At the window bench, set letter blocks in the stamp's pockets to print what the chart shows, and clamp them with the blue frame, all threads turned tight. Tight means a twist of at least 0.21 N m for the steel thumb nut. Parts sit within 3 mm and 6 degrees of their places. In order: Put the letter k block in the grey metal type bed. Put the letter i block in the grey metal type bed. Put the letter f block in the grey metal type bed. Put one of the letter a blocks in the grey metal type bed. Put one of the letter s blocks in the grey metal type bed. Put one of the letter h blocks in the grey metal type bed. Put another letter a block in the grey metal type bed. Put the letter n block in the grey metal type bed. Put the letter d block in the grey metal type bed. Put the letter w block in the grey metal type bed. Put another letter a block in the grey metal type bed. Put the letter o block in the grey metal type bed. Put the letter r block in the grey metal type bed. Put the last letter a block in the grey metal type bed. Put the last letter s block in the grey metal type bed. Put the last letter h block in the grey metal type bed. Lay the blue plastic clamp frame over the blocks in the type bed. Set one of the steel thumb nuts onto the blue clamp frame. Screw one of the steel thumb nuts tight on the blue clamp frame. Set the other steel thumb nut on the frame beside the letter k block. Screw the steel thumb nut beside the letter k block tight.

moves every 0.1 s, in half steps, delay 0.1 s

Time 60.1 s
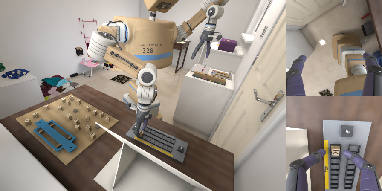C532 R508623367501600500548500588039t500472646i500528646e462529382 L596549461500600500416500446126t500575646i500426647e618472512

R401488507500514500500
R377496508500516500500e392494508
R366498509501518502500e383494524
R363498511503518501500e381500535
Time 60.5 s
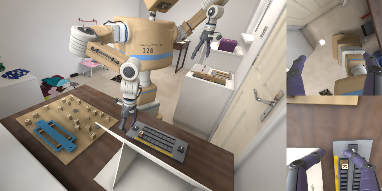C532 R486620368501600499557501582039t500472646i500528646e437526385 L596549461500600500416500446126t500575646i500426647e618472512

R361496510501518502500e385502544
R363496509501518502500e393504553
R361498510501520502500e399508564
R361498510500520500500e405510570
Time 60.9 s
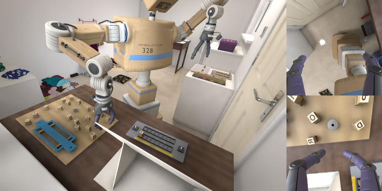C532 R461620370500600500566500575039t500472646i500528646e418527393 L596549461500600500416500446126t500575646i500426647e618472512

R364498510498520501500
R364496510499520503500
R364496510501518502500
R365496507500518500500
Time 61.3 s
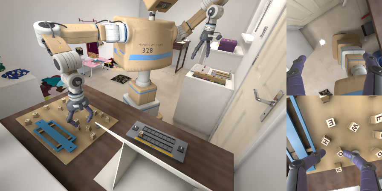C532 R429620372501600500577500564039t500472646i500528646e397530412 L596549461500600500416500446126t500575646i500426647e618472512

R363498509499520503500
R361498510499520503500
R364498510499520503500e481492530
R363496509498518501500e492486517
